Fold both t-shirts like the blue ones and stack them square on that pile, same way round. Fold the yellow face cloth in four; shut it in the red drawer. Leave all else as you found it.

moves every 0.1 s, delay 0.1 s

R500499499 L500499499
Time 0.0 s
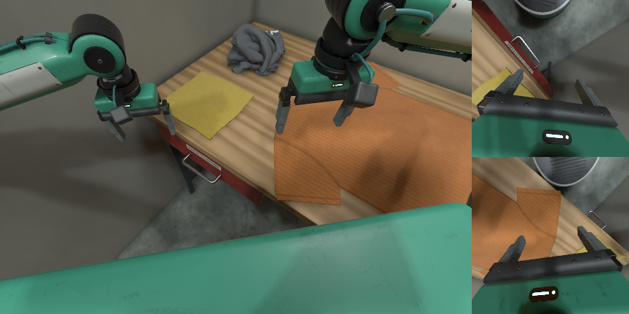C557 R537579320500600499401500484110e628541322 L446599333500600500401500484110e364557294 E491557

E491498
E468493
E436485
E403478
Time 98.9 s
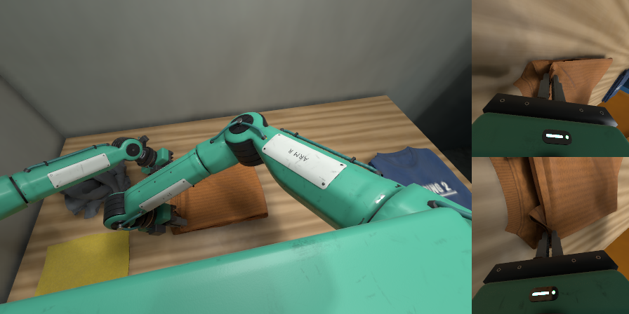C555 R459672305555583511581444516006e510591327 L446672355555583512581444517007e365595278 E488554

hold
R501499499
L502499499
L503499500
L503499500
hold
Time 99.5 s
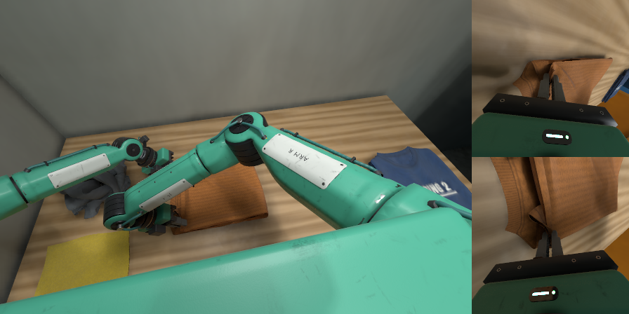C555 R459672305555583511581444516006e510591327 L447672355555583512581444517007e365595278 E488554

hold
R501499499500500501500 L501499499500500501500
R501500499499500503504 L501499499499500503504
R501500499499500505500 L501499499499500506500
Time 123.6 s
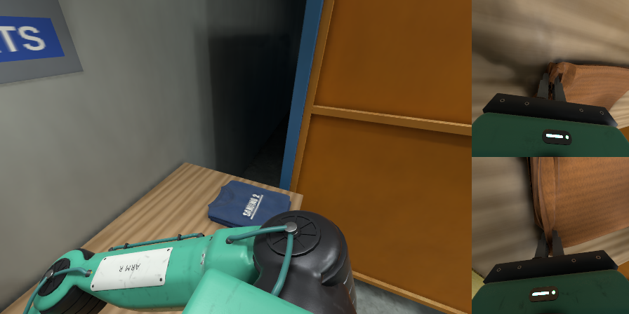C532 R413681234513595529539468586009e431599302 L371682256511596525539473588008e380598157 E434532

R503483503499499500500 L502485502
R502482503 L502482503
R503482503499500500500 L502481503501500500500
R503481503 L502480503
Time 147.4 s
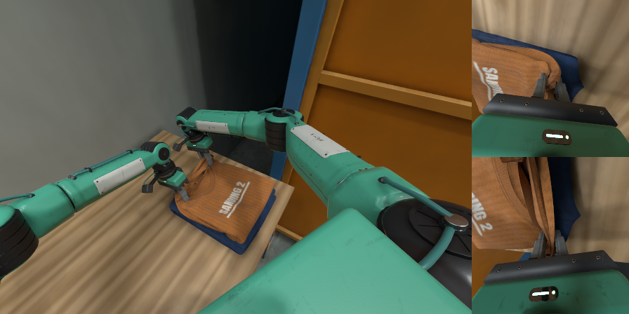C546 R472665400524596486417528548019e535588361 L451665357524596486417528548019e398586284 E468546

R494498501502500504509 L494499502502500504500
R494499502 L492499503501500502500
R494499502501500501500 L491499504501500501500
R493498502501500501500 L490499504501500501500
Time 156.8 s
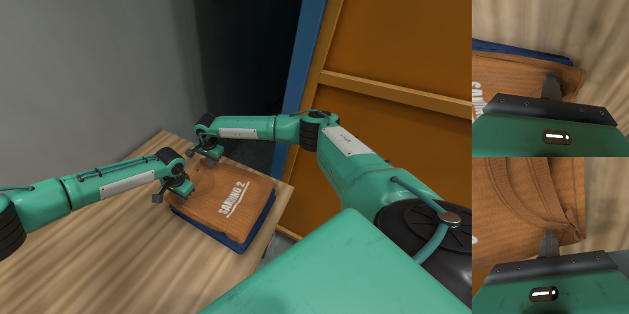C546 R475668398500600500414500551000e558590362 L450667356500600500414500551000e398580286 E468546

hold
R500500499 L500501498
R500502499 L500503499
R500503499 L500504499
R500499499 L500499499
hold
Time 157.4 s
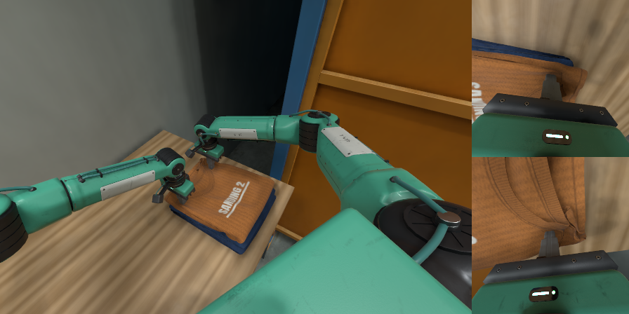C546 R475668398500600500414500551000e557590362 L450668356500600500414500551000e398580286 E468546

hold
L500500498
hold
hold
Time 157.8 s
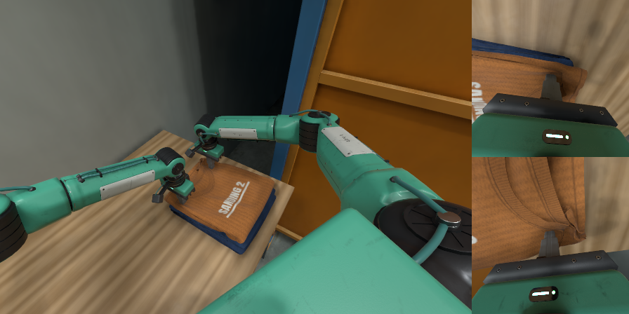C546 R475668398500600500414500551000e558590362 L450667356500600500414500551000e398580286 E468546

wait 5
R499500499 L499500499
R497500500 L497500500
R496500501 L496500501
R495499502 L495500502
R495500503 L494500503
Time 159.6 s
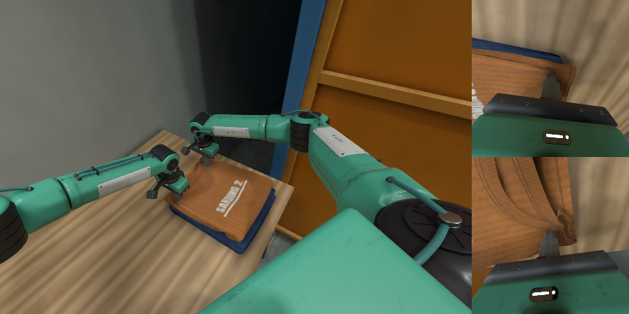C546 R470668402500600500414500551000e551590362 L445668360500600500414500551000e398581286 E468546

L497500501
R498500500
hold
L499499499
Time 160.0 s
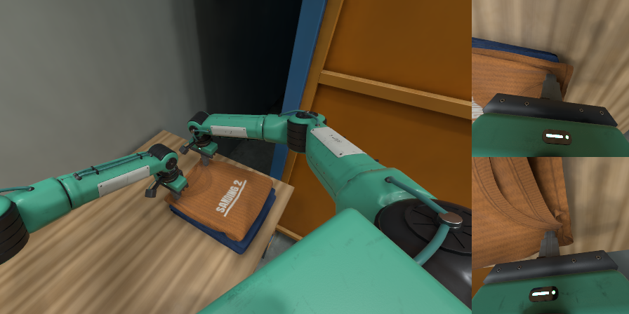C546 R469669403500600500414500551000e549590362 L444668361500600500414500551000e398581286 E468546

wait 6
R499499499 L499499499
R499497499 L499497499
R500495499 L500495499
R500493499 L500493499
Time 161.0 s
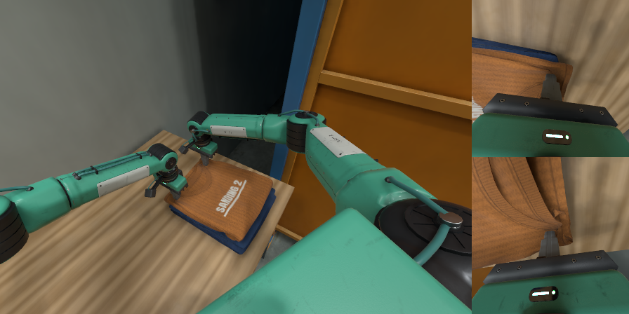C546 R469668403500600500414500551000e549590362 L444667361500600500414500551000e398580286 E468546

R500490498 L500489498
R500487498 L500487498
R500484499 L500485498
R500482499 L499483499500499500500
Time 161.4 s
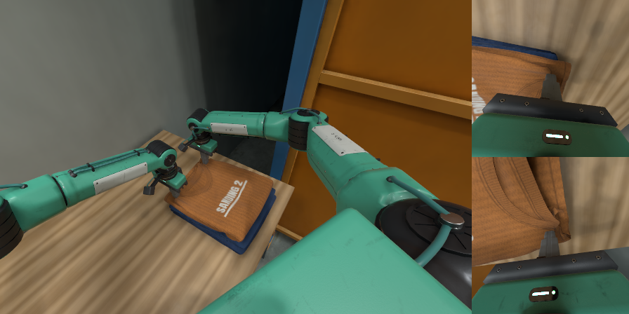C546 R469664403500600500414500551000e551588362 L444663360500600500414500551000e396578285 E468546

R500481498500499500500 L499482498500498500500
R500480497500497499510 L498482497500497500510
R499479496500495500507 L495482494500496500507
R499479495500495500500 L492482491500495500509e490488496
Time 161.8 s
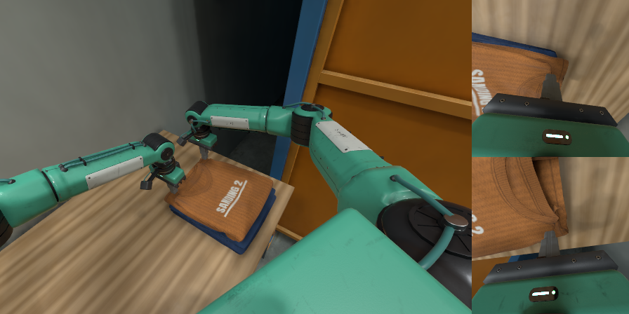C546 R469656402500600500412500548010e552584363 L443655360500600500412500548010e393574284 E468546

R499479493500495500505 L489482487500494500500
R499478492500494500512 L487481484500494500511
R499478490500494500500 L483482481499494500500
R498478488500494500509 L479482478499494500509
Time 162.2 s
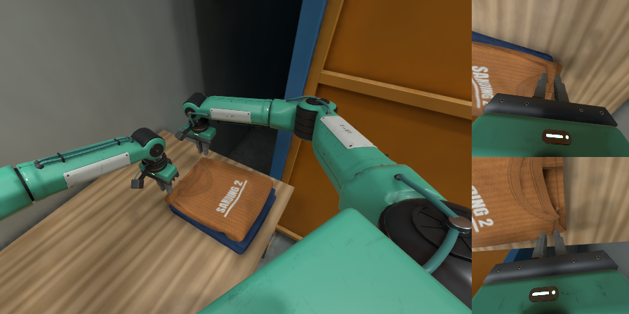C546 R468647400500600500408500540016e554580364 L438647354500600500408500540016e385568280 E468546

R499478487500494499500 L476483475500494500500e475488481
R499477486500494499511 L474482472500494500511e473487477
R498477484500495500500 L472482469500494499500e471488472
R497476483500495500512 L470482467500495499512
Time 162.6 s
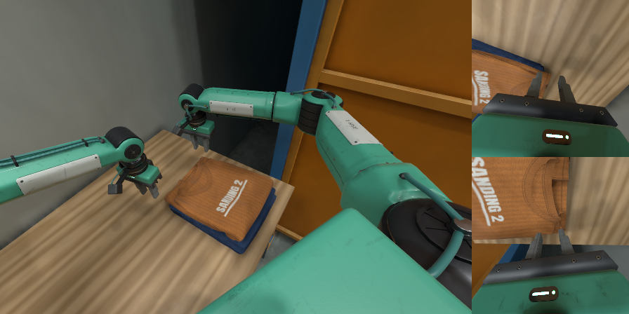C546 R468637394500600501405500532036e556575365 L428639343500600500405500531036e372561268 E468546

R498476481499494500500 L468483465499495500500
R498476481499494500510 L467483465499494500510
R499478484500495500500 L469484467499495500500
R499481485500496500506e497497501 L472487470499496500506e481490468
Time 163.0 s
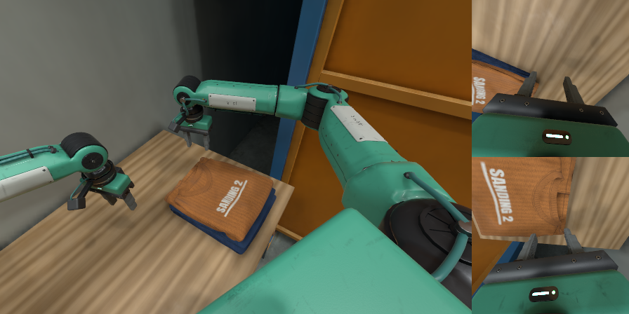C546 R467627387500600500403500523058e558572366 L414632328500600500403500523058e360558252 E468546

R499485487500497500500e497495501 L478490475500497500500
R499488490500497500500 L483491481500497500500
R500491493 L488494487
R500496495 L493496492499499501500
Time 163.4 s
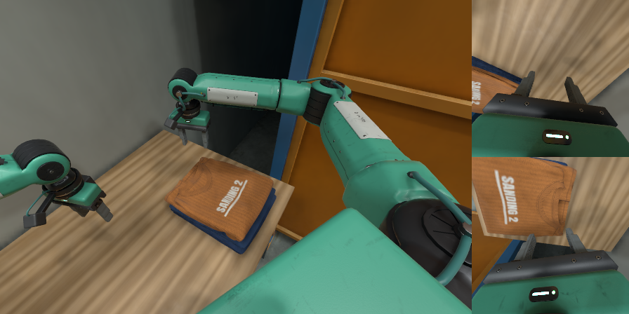C546 R467621382500600501402500519064e558570366 L405628319501600500402501518064e355555242 E468546

R501498497 L497498496
R501499499500500500503 L500499498500500500503
hold
hold
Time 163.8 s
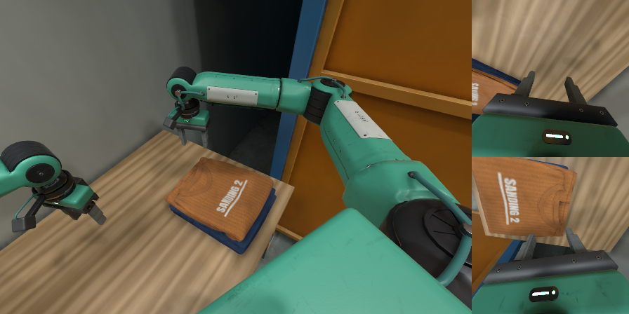C546 R467620382500600500402500518067e558569366 L403628317500600500402500518067e354554240 E468546

R500499498 L500499499
hold
hold
hold
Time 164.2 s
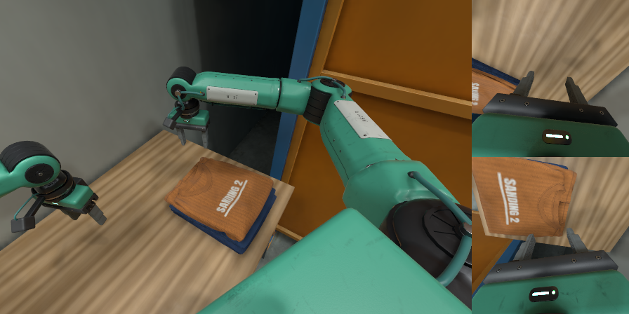C546 R466620381500600500402500518067e558569366 L403628317500600500402500518067e354554240 E468546

B500502503
B498508513
B496517526
B495525539
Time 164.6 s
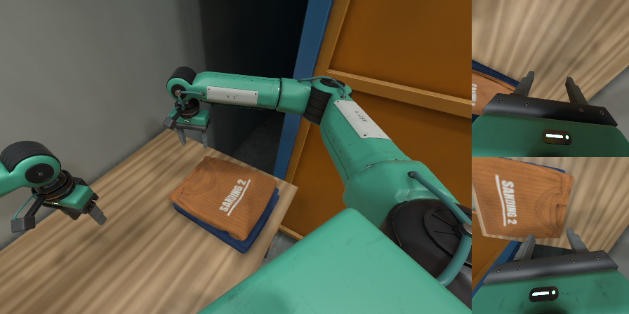C546 R466621381500600500402500519067e556569365 L402627317500600499402500518067e352554239 E468546

B493532551
B491538561
B489542567
B489544571
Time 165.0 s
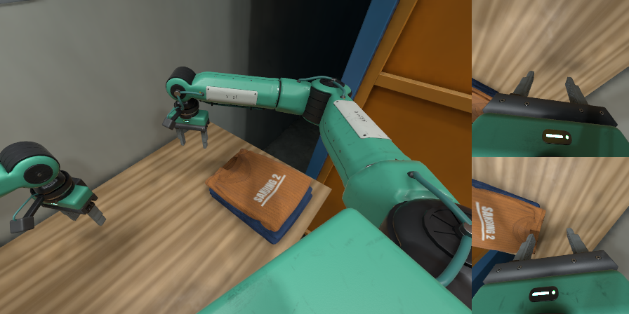C546 R466620381500600500402500518067e563569366 L403628317500600500402500518067e356554245 E468546

B488546573
B489544570
B490542567
B491537560
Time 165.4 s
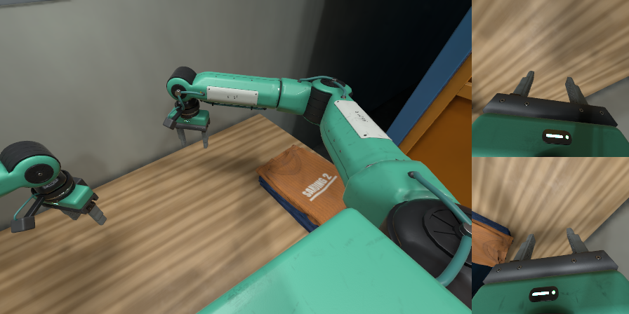C546 R467620381500600500402500518067e559569367 L403628317501600500402501518067e355554241 E468546

B492531550
R504499501 B494524539
B497516526
B499508512
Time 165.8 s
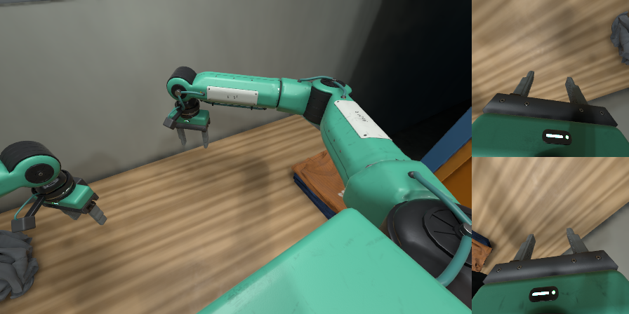C546 R467620382501600501402500518067e561569367 L404628318501600500402501518067e356554243 E468546

hold
hold
hold
hold
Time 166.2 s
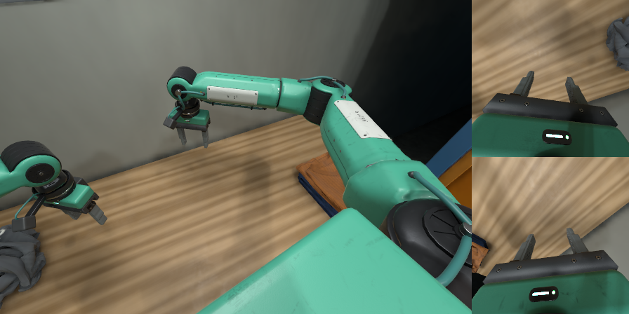C546 R466620381500600500402500519067e558569366 L403628317500600500402500518067e354554240 E468546

hold
hold
hold
E501500
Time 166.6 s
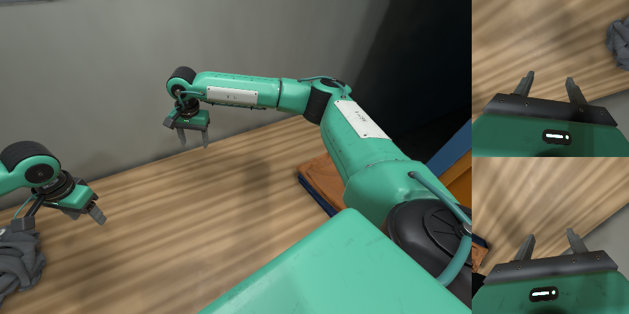C546 R467620382500600500402500518067e558569366 L403628317500600500402500518067e354554240 E468546

E512500
E536500
E568500
E600500
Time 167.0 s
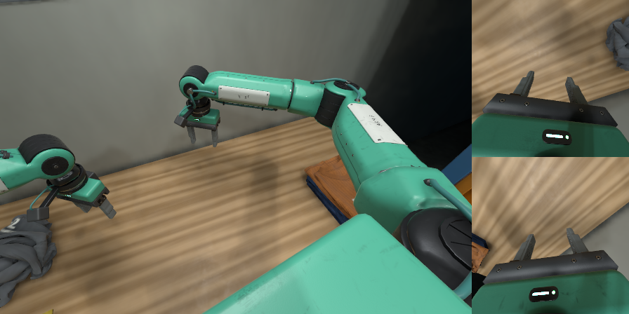C546 R487620385500600500405500531067e575569358 L415628329500600500405500531067e357554260 E476546

E625500
E641500
E644500
E634500
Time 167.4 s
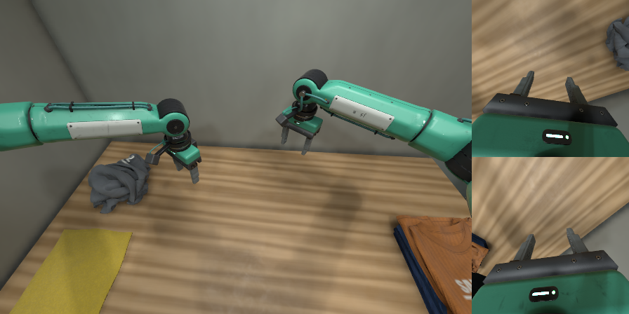C546 R561620373500600500431500573067e626569307 L472628358500600500431500572067e387554325 E504546

E613500
E583500
E548500
hold
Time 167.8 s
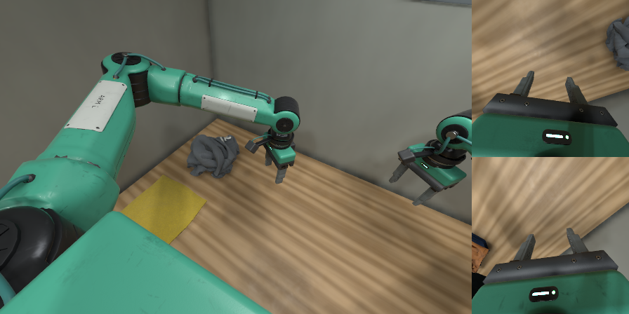C546 R620620330500600500472500596067e647569241 L534628357500600500472500596067e443554367 E532546

hold
hold
hold
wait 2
L496499500
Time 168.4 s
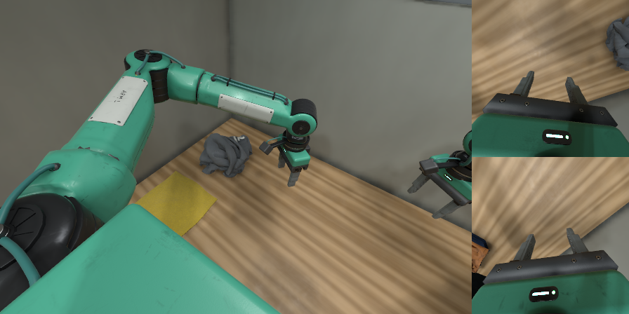C546 R624620324500600500477500597067e648569234 L540628356500600500476500597067e449554369 E534546

L493500502500500500497
L488500506500499500500
L482501509500498500496
L476502512500498500500
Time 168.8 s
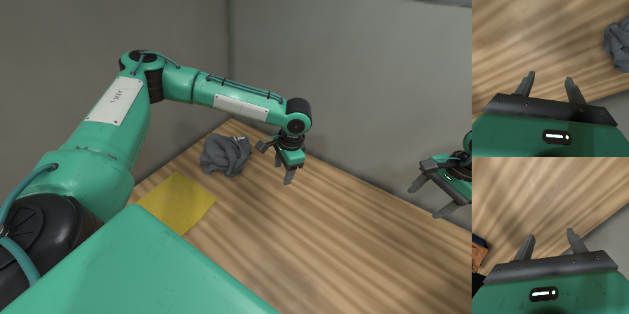C546 R624620324500600500477500597067e647569234 L536628358500600500475500597062e446555369 E534546

L471503514500498500497
L466505517500497500500e469502496
Re499501502 L462507520500497500497e466501494
L460509521501497500500
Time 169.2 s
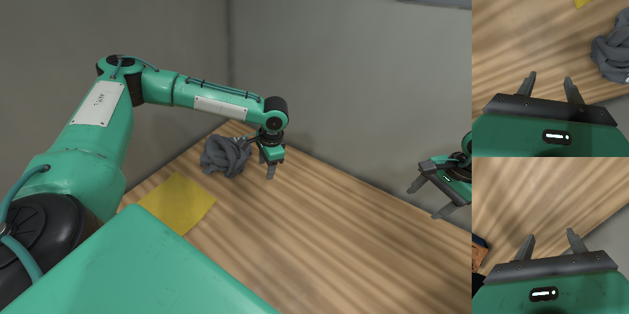C546 R624621324500600500477500597067e648570234 L520632366500600500471501596056e429556367 E534546

L461509520500497500497
L462509521500496500500
L462511520500496501497
L463511520501497501500e475503491
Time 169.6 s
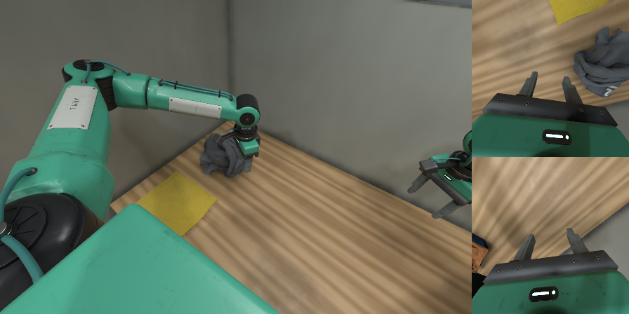C546 R624620324500600500477500597067e648570234 L503636376500600499466501594050e414558362 E534546

L464511520501496500496e476501490
L464512521500491500500
L462514522500486500496
L461516522500484500500
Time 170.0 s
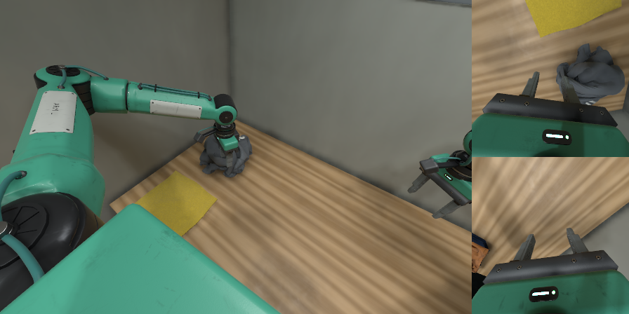C546 R624620324500600500477500597067e648570234 L487641385500600500453500589042e402559356 E534546

L462517521500485500500
L464519520501485500500
L468521518501484501497e492502495
L475522515500484501500
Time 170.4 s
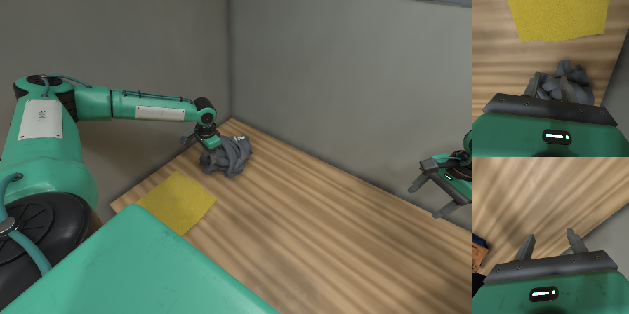C546 R624620324500600500477500597067e648570234 L473649394500600500436500577039e396561352 E534546

L482523512500486500500
L488524507501491500500
L492523504501495500500
L496520502500497500500
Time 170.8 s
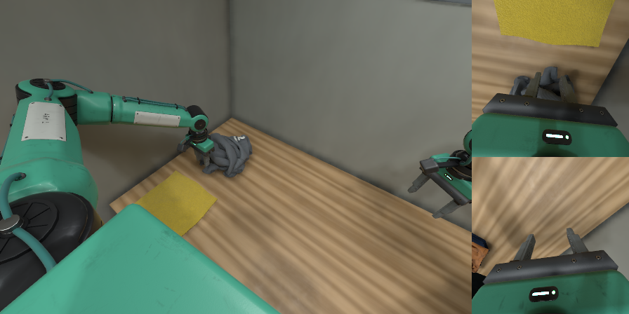C546 R624620324500600500477500597067e648569234 L465660399500600500424500565039e395563352 E534546

L498516500500498500500
L500511499
L500506499501499500500
hold
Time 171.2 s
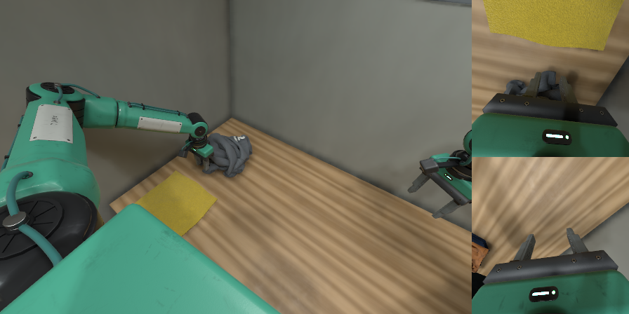C546 R624620324500600500477500597067e648569234 L464667399500600500422500562039e397566353 E534546

hold
L500498499500500500500
hold
hold
L501499502499500499500
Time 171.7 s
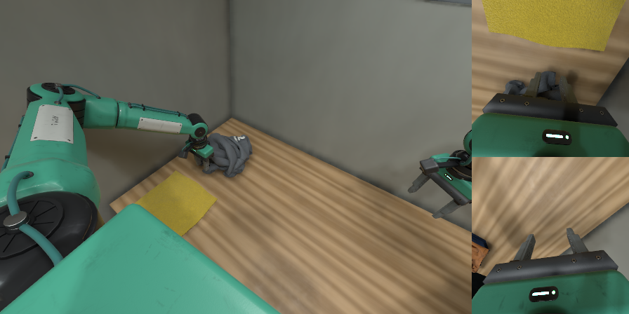C546 R624620324500600500477500597067e648569234 L464667399500600500422500562039e397566353 E534546

L503501505499500498503
L504503507498500497500
L504505509497500496500
L503508506497500497500
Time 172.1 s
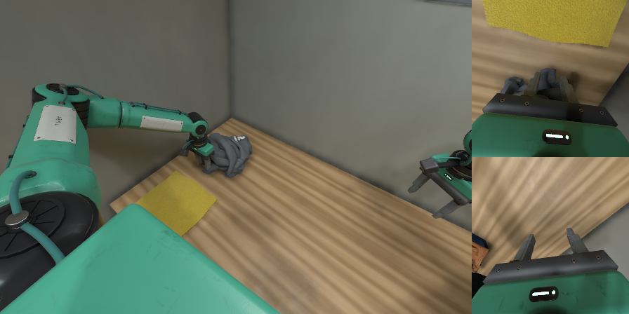C546 R624620324500600500477500597067e648569235 L465669403505600497422506562042e400568354 E534546

L502510502498500498500
L502511500
L501513499
L500511499
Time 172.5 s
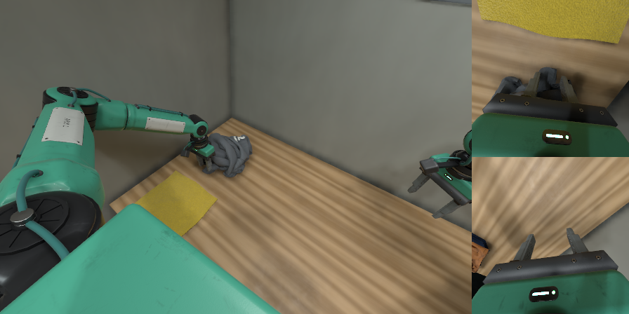C546 R624620324500600500477500597067e648569234 L466675404506600495422508562042e402570355 E534546

L500507499500500500497e508502504
L500503498
L500500499
hold
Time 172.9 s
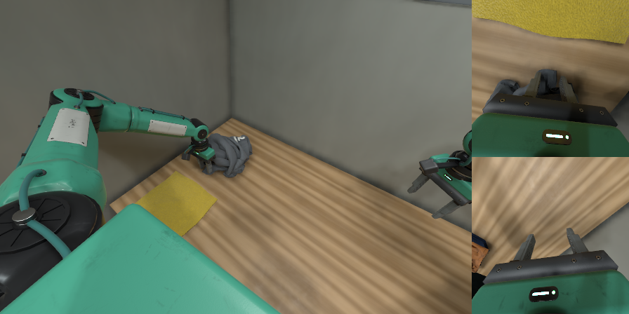C546 R624620324500600500477500597067e648570234 L466677404506600494422509562039e404571356 E534546

hold
hold
L500499498501500500503
hold
L500498499500500500497
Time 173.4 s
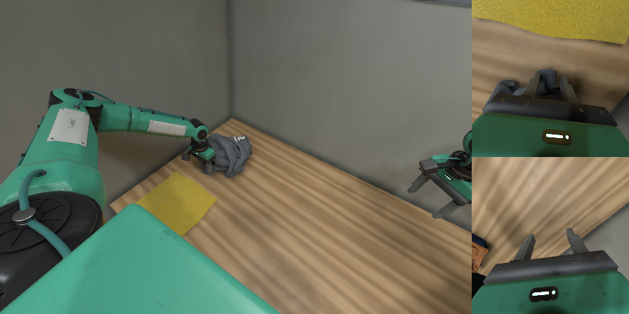C546 R624620324500600500477500597067e648570234 L466677404507600495422508562042e403571356 E534546

hold
hold
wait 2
L501499498
L501499498500500500503
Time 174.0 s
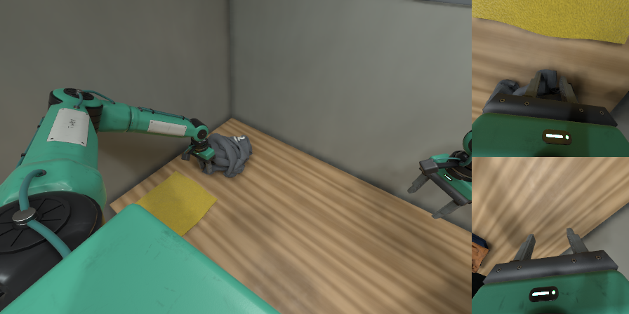C546 R624620324500600500477500597067e648570234 L466677404507600495422508562039e403571356 E534546

hold
L500498499500500500497
hold
hold
